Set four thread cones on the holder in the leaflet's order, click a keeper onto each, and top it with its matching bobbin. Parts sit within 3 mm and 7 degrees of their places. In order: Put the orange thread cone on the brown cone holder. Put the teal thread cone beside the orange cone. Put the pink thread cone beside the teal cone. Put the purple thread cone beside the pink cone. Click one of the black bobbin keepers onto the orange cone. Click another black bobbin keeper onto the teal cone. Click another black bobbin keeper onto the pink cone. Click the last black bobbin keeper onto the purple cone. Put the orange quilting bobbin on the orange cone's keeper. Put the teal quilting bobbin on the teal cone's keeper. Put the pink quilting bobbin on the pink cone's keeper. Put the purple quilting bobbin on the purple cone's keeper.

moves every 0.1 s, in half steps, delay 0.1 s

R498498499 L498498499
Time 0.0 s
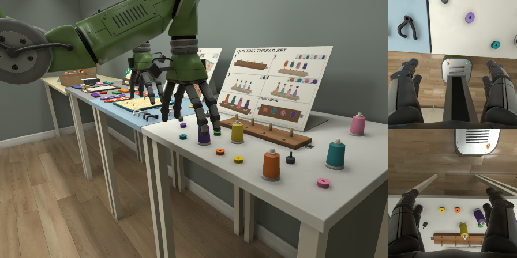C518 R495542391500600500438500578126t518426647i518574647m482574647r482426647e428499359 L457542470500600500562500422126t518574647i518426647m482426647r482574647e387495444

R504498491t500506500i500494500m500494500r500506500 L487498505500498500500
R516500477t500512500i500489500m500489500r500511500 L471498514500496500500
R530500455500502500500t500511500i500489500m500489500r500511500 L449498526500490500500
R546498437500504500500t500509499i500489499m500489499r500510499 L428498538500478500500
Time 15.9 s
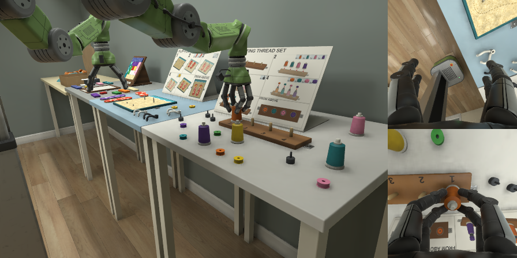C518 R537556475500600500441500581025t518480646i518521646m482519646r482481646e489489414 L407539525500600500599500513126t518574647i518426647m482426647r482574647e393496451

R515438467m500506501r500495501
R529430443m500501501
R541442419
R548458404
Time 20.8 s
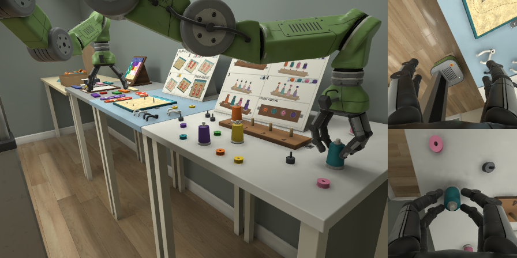C518 R581561388500600500441500581032t519476646i518524646m482524647r482476647e505493377 L407539524500600500599500513126t518574647i518426647m482426647r482574647e393496451

hold
Rt500505500i500495500m500494500r500506500
Rt500510500i500490500m500490500r500511500
Rt500502500i500496500m500496499r500505499
Rt500506498i500489497m500489496r500511496
Rt500503500i500497500m500497500r500503500
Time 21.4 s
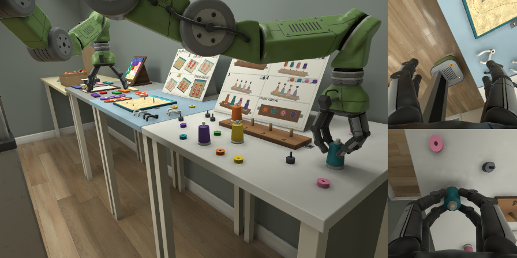C518 R581561388500600500441500581020t519482646i518518646m482517646r482483646e505493377 L407539524500600500599500513126t518574647i518426647m482426647r482574647e393496451

Rt500502500i500498500m500498500r500503500
Rt500505498i500492497m500493498r500508497
Rt500510496i500484493m500485493r500516493
R497490501t500511495i500483492m500484492r500516492
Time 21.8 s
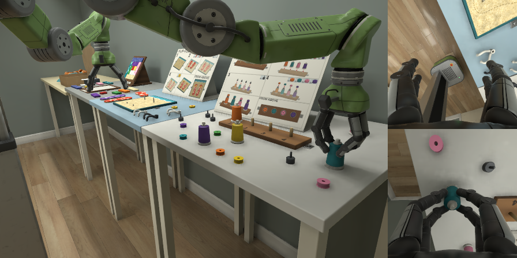C518 R581561388500600500441500581013t519485645i518514645m482512645r482488645e505493377 L407539524500600500599500513126t518574647i518426647m482426647r482574647e393496451

R496472507i500485493m500488494r500513494
R486456524i500486494m500488495
R472448551
R461450575
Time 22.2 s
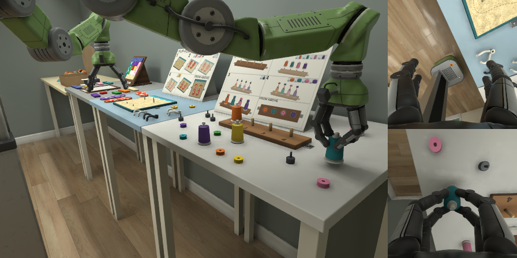C518 R579555391500600500441500581009t519487644i518513645m482510644r482489644e502492378 L407539524500600500599500513126t518574647i518426647m482426647r482574647e393496451

R456458589
R454466597
R452472598
R451476597
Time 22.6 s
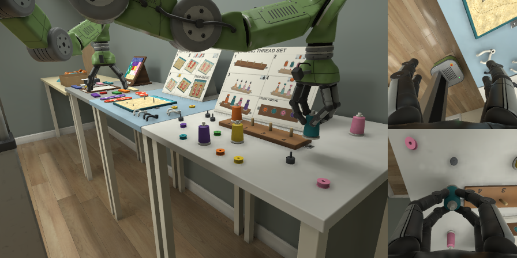C518 R571547410501600500441500581009t519488644i518513645m482510644r482489644e497490386 L407539524500600500599500513126t518574647i518426647m482426647r482574647e393496451

R452480598
R452484598
R452488598
R451492597
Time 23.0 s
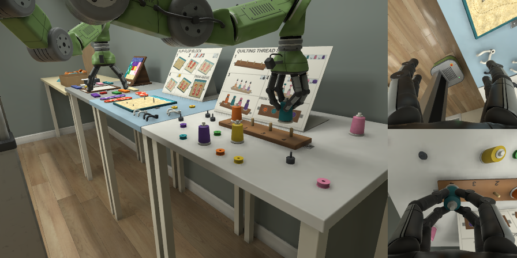C518 R561544431500600500441500581009t519488644i518513645m482510644r482489644e494488394 L407539524500600500599500513126t518574647i518426647m482426647r482574647e393496451

R452494598
R455502595
R455512591500498500500
R498498499500500500500
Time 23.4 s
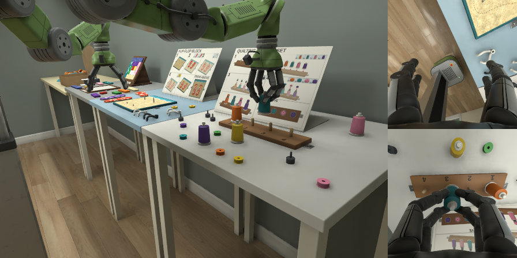C518 R552544452500600499441500581009t519488644i518513645m482510644r482489644e493485403 L407539524500600500599500513126t518574647i518426647m482426647r482574647e393496451

R517490461
hold
hold
hold
